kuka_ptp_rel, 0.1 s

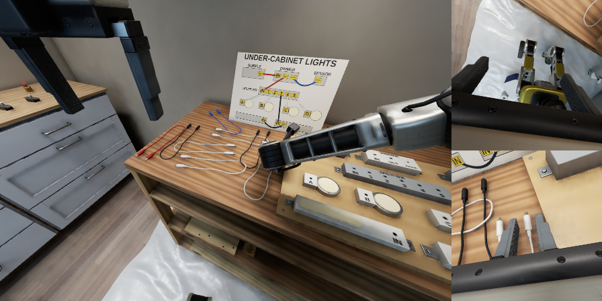R joints 100 16 -128 99 -140 77 124, 566 -126 27, 76 -31 -58, -37 -93 0, 26. L joints -13 136 53 116 -36 93 -125, 285 188 314, 0 0 -100, 0 -100 0, 110. Torso joints 398. Base. Head 8 41. Camera 123 12 399, 75 11 -66, 15 -99 0

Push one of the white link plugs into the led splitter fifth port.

R: PTP_REL {A1 -0.38, A2 -0.10, A3 -0.12, A4 -0.27, A5 -0.29, A6 -0.09, A7 0.17}
